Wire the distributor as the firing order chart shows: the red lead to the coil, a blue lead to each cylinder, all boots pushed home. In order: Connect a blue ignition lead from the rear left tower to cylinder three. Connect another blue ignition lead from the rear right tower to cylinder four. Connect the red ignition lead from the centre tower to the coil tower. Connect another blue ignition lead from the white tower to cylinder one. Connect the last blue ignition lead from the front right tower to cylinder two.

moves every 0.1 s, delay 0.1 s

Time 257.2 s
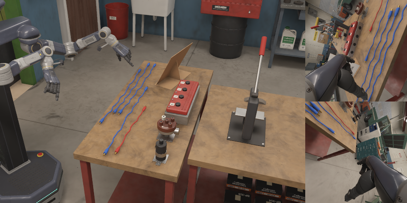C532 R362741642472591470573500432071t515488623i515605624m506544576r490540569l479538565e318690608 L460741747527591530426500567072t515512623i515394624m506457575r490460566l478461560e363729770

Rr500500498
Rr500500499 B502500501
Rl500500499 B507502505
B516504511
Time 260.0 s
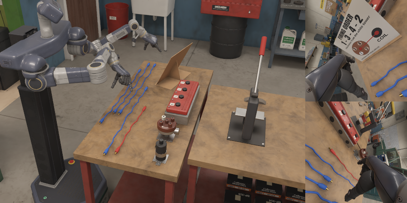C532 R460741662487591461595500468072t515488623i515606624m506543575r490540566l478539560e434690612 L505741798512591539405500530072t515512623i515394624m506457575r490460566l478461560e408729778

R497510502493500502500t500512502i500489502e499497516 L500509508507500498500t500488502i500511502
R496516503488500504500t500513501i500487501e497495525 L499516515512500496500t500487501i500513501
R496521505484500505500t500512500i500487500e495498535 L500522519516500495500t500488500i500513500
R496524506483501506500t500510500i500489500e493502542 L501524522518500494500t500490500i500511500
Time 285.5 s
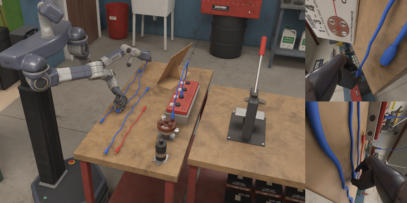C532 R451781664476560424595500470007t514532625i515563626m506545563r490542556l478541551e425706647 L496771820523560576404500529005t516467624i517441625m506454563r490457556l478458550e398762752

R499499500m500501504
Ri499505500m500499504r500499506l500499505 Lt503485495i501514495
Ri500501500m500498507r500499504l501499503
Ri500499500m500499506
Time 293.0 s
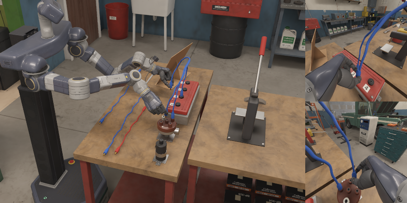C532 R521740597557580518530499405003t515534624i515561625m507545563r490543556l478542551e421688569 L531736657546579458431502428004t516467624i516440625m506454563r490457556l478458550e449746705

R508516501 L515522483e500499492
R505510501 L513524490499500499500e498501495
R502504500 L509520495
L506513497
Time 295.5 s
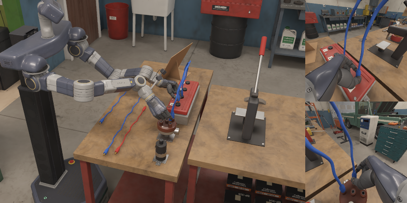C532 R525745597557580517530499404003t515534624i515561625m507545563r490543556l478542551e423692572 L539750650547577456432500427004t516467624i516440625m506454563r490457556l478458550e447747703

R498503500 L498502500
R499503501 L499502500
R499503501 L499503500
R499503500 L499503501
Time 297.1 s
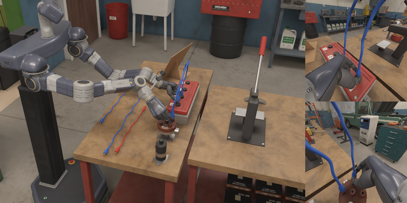C532 R525745597557580517530499404003t516535624i515561625m507545563r490543556l478542551e423692572 L539752650547577456432500427004t516467624i516440625m506454563r490457556l478458550e447748703

Lt500486496i502515495
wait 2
R498501501e501498502
R498503501
R499504501
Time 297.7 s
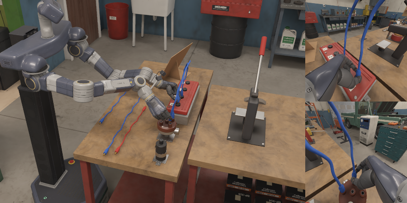C532 R525746597557580517530499404003t516535624i515561625m507545563r490543556l478542551e423691572 L539752650547577456432500427004t516467624i516440625m507455563r490457556l478458550e447748703

R499504500
R499504500
R498506500
R498507500
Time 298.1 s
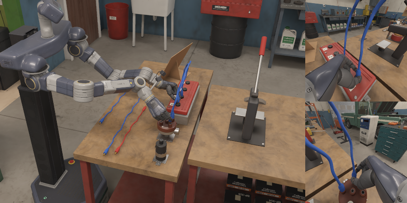C532 R525747597558580517530499404003t517535624i515561625m507545563r490543556l478542551e423692572 L539752650547577456432500427004t516467624i516440625m507455563r490457556l478458550e447748703

R499507501t499514495
R499507501
hold
Lt499486495
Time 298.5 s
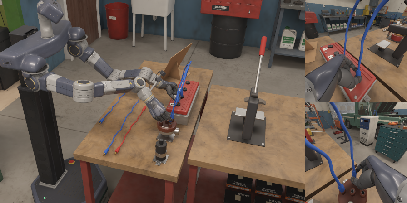C532 R525747597558580517529498404003t518535624i515561625m507545563r490543556l478542551e423693572 L539752650547577456432500427004t516467624i516440625m507455563r490457556l478458550e447748703

hold
Rt497513496
hold
R498503502
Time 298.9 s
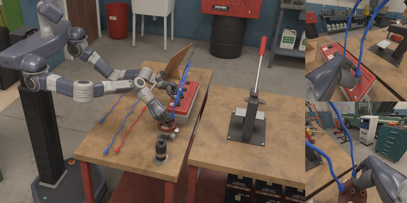C532 R525747597558579517530498404003t518535624i515561625m507545563r490543556l478542551e423693572 L539752650547577456432500427004t516467624i516440625m507455563r490457556l478458550e447748703

R498499501
R499498501
R499498501
hold
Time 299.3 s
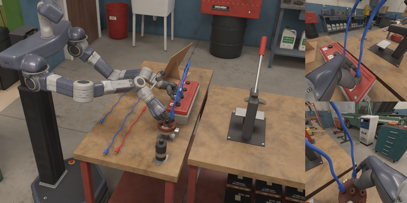C532 R525746597557580517530499404004t515534624i515561625m507545563r490543556l478542551e423692572 L539752650547577456432500427004t516467624i516440625m507455563r490457556l478458550e447748703

hold
hold
R499499500t501515495
hold
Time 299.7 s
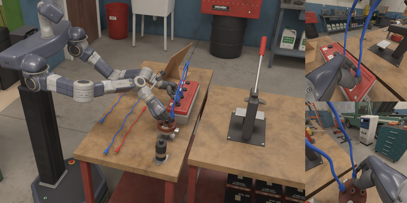C532 R525746597557580517530499404004t514534624i515561625m507545563r490543556l478542551e423692572 L539752650547577456432500427004t516467624i516440625m507455563r490457556l478458550e447748703

R499499500
hold
hold
hold
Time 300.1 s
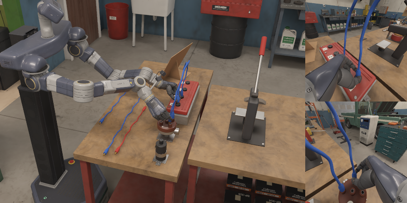C532 R525746597557580517530499404004t513534624i515561625m507545563r490543556l478542551e423692572 L539752650547577456432500427004t516467624i516440625m507455563r490457556l478458550e447748703

R499498500
R500498500
R500497501
R500497501
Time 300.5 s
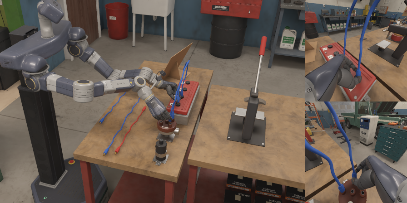C532 R525745597557580517530499404004t513534624i515561625m507545563r490543556l478542551e423692572 L539752650547577456432500427004t516467624i516440625m507455563r490457556l478458550e447748703

Rt503515495
hold
hold
R499500501
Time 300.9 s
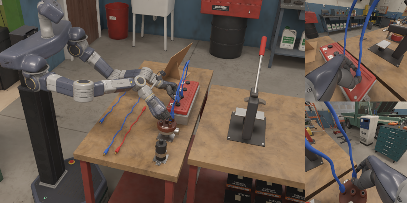C532 R525745597557580517530499404004t514534624i515561625m507545563r490543556l478542551e423692572 L539752650547577456432500427004t516467624i516440625m507455563r490457556l478458550e447748703

R500501502 Lt499487496i503516494
R500502502
R499503501
R498503500
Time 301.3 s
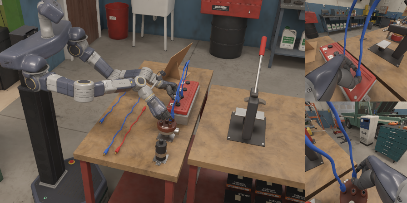C532 R525746598557580517530499404004t514534624i515561625m507545563r490543556l478542551e424693572 L539752650547577456432500427004t515467624i516441625m507455563r490457556l478458550e447748703

R499503500
R499504500
R499505500
hold
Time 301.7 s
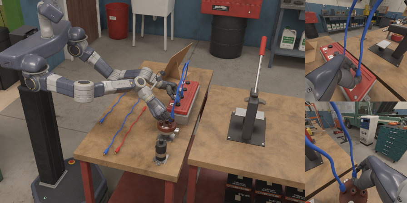C532 R525747597558580517530499404003t516535624i515561625m507545563r490543556l478542551e424693572 L539752650547577456432500427004t515467624i516441625m507455563r490457556l478458550e447748703

hold
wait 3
R499505502
hold
R500503501
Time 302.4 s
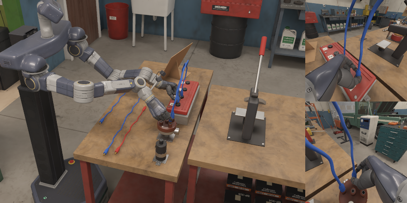C532 R525747597558580517529499404003t516535624i515561625m507545563r490543556l478542551e424693572 L539752650547577456432500427004t515467624i516441625m506455563r490457556l478458550e447748703

hold
R499502501
R498501501
R498501502
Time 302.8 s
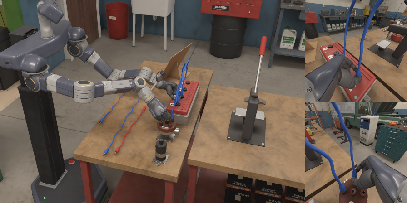C532 R525747597558580517530499404003t516535624i515561625m507545563r490543556l478542551e424693572 L539752650547577456432500427004t515467624i516441625m506455563r490457556l478458550e447748703

R498501502
R499500502
R500500502
hold
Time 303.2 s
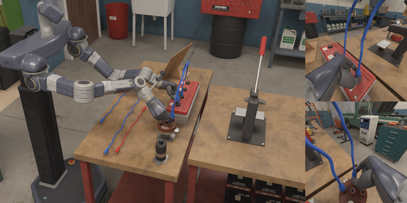C532 R525747597558580517529499404003t516535624i515561625m507545563r490543556l478542551e424693572 L539752650547577456432500427004t515467624i516441625m506455563r490457556l478458550e447748703

R500499501
R501500501
R500501500
R499502500
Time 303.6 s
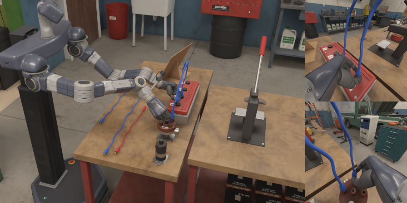C532 R526747598558580517530499404003t515535624i515561625m507545563r490543556l478542551e424693573 L539752650547577456432500427004t515467624i516441625m506455563r490457556l478458550e447748703

R499503500
hold
R498503501
R499502500
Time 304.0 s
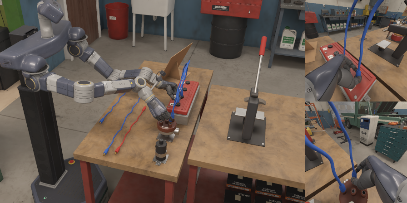C532 R526747597558580517530499404003t516535624i515561625m507545563r490543556l478542551e424693572 L539752650547577456432500427004t515467624i516441625m506455563r490457556l478458550e447748703

R500501499
hold
R499500500
R498500499
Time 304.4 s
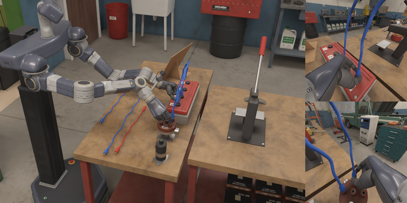C532 R526747597558580517530499405003t516535624i515561625m507545563r490543556l478542551e424693572 L539752650547577456432500427004t515467624i516441625m507455563r490457556l478458550e447748703

Lt500486495
R498499498
R498499499
R498501500500500500500
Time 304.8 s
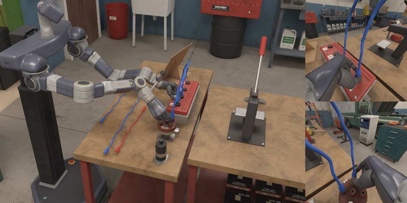C532 R525747596557580517530499404003t516535624i515561625m507545563r490543556l478542551e423693572 L539752650547577456432500427004t515467624i516441625m506455563r490457556l478458550e447748703

hold
R499502501
R499503501t500514495i503484494
R499504501
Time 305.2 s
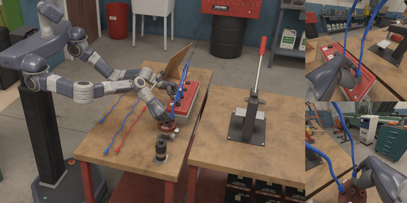C532 R525747596558580517530499404003t516535624i515561625m507545563r490543556l478542551e423694571 L539752650547577456432500427004t515467624i516441625m506455563r490457556l478458550e447748703

hold
R499504501
R499505501
hold
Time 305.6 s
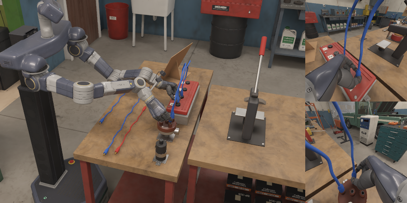C532 R525747596558580517530499405003t516534624i516561625m507545563r490543556l478542551e423694571 L539752650547577456432500427004t515467624i516441625m506455563r490457556l478458550e447748703

R499505501
hold
hold
hold
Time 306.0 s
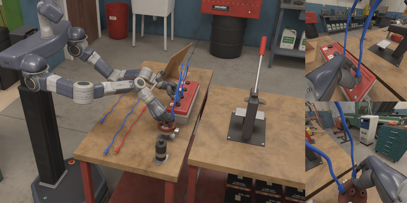C532 R525747596558580517530499405003t517534624i516561625m507545563r490543556l478542551e423694572 L539752650547577456432500427004t515467624i516441625m506455563r490457556l478458550e447748703

hold
hold
hold
R498504501
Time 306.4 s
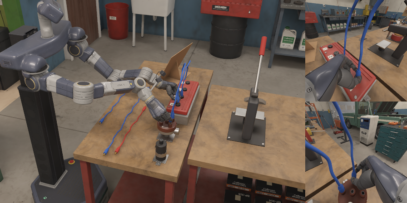C532 R525747596558580517530499405003t517534624i516561625m507545563r490543556l478542551e423694572 L539752650547577456432500427004t515467624i516441625m506455563r490457556l478458550e447748703

Rt498514495i502485495
R499504501
hold
R499502501 Lt501486496i502514495
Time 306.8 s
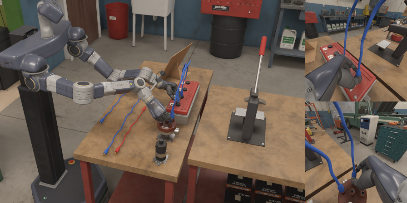C532 R525747596558580517530499405003t516535624i516561625m507545563r490543556l478542551e423694572 L539752650547577456432500427004t515467624i516441625m507455563r490457556l478458550e447748703

hold
R498502500
R497501500
R498501501
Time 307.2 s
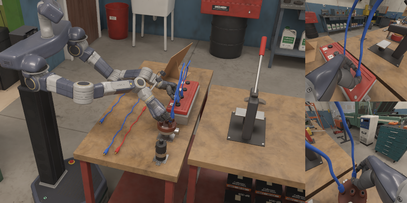C532 R525747596558580517530499405003t516534624i516561625m507545563r490543556l478542551e423694571 L539752650547577456432500427005t516467624i516441625m506455563r490457556l478458550e447748703

hold
R500500502
R500501502
R499502501
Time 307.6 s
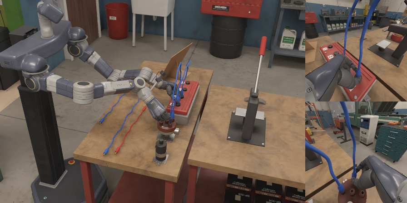C532 R525747597558580517530499404003t515534624i516561625m507545563r490543556l478542551e423694572 L539752650547577456432500427005t516467624i516441625m506455563r490457556l478458550e447748703

R499503501
R499503500
R498503500
R499502501
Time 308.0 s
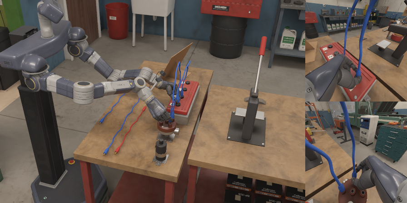C532 R525747597558580517530499405003t515535624i516561625m507545563r490543556l478542551e423694571 L539752650547577456432500427005t516467624i516441625m506455563r490457556l478458550e447748703

R501501501
R500502500
R500501499
R499499499
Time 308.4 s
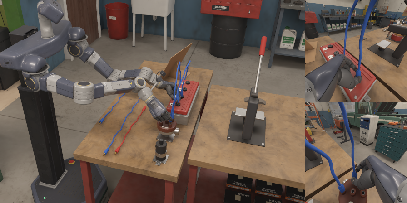C532 R525747597557580517530499405004t514534624i516561625m507545563r490543556l478542551e423694572 L539752650547577456432500427004t516467624i516441625m506455563r490457556l478458550e447748703

R498500500t502514496
R498502500
R499503500
R499503501
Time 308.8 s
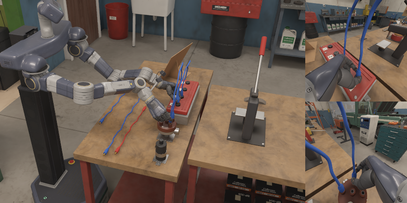C532 R525748596558580517530499404004t515534624i516561625m507545563r490543556l478542551e423695571 L539752650547577456432500427005t516467624i516441625m507455563r490457556l478458550e447748703

R499504501
hold
R499504501
hold
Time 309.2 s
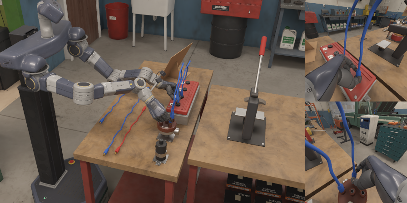C532 R525748597558580517530499404004t516534624i516561625m507545563r490543556l478542551e423695571 L539752650547577456432500427005t516467624i516441625m506455563r490457556l478458550e447748703

R499505501
hold
R500505500
hold
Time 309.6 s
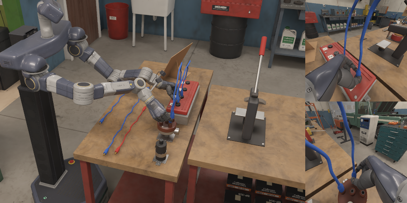C532 R525748596558580517530499404004t516534624i516560625m507545563r490543556l478542551e423695571 L539752650547577456432500427005t516467624i516441625m507455563r490457556l478458550e447748703

R499505501
hold
hold
hold
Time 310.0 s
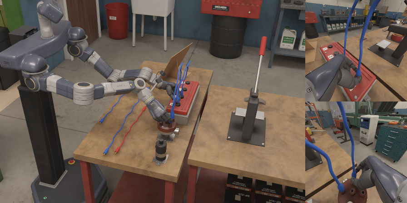C532 R525749597558580517530499405004t516534624i516560625m507545563r490543556l478542551e423695572 L539752650547577456432500427005t516467624i516441625m506455563r490457556l478458550e447748703

hold
hold
R499500500500500500500
hold
R500500500
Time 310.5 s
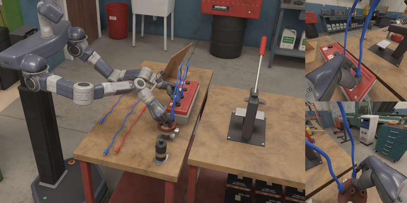C532 R525748597558580517530499405004t516534624i516560625m507545563r490543556l478542551e423695571 L539752650547577456432500427005t516467624i516441625m506455563r490457556l478458550e447748703

hold
L499500500
hold
R499502500t501522491i503479491 L499501500t502479492i503521491m500501501l500500501
